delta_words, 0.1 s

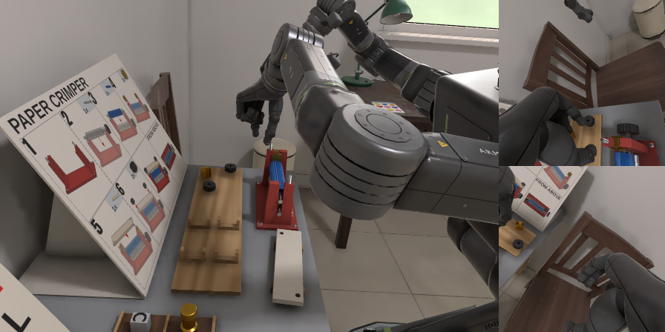R 105 236 947, 0 100 0, -100 0 1, 58, tips 15 10 124, 23 83 125, 7 83 125, -10 40 66, -22 39 59. L 45 294 739, -2 100 -1, 48 0 -87, 18, tips 15 -24 124, 15 -70 126, 7 -44 72, -10 -40 66, -21 -39 59. Base. Camera 423, 3 45 89, 100 -7 0

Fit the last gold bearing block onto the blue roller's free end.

R right 0 close 1t500500500i500500500m500500500r500500500l500500499 L left 11 away 1 ccw 9 open 1t500500500i500500500m500500502r500500500l500500500 B500500500
